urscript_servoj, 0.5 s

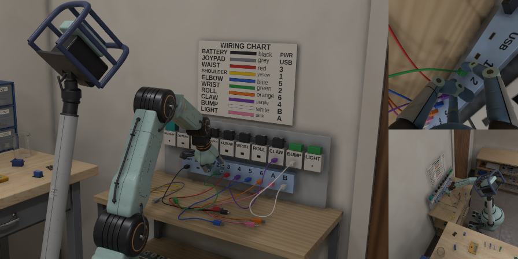R joints -7 8 96 -5 31 12, 605 68 79, 52 4 -85, 85 -4 52, 38, tips 0 28 102, 23 13 146, -22 13 147. Torso joints 48. Base. Camera -942 -800 652, 83 51 -22, 53 -85 1
servoj([-0.1306, 0.1395, 1.6759, -0.0940, 0.5399, 0.2160])
rq_move(187)
set_thumb([0.000, 0.028, 0.102])
set_index([0.023, 0.013, 0.146])
set_middle([-0.022, 0.013, 0.147])
set_torso([0.048])
set_base([0.000, 0.000, 0.0000])

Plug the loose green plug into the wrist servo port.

servoj([-0.1307, 0.0216, 1.7516, -0.0330, 0.5795, 0.1133])
set_index([0.022, 0.013, 0.147])
set_middle([-0.023, 0.013, 0.147])
